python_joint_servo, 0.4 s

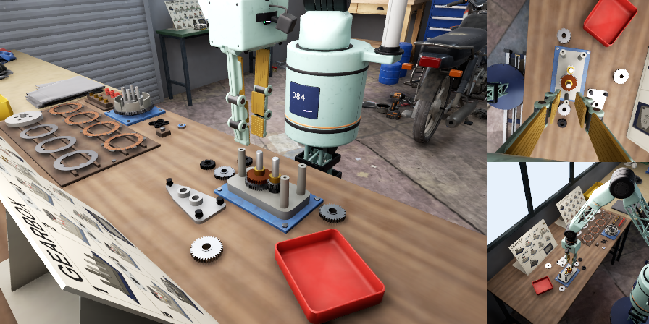R joints -20 33 119 -1 28 -69, 643 220 972, 0 -1 -100, 100 0 0, 37. Torso joints 159. Base. Camera 1080 636 1245, -61 -61 -50, -69 72 -3
arm.servo_j([-0.350, 0.579, 2.081, -0.023, 0.481, -1.205])
arm.gripper.move(0.037)
torso.move(0.159)
base.move(0.000, 0.000, 0.000)

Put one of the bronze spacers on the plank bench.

arm.servo_j([-0.375, 0.661, 2.082, 0.002, 0.399, -1.203])
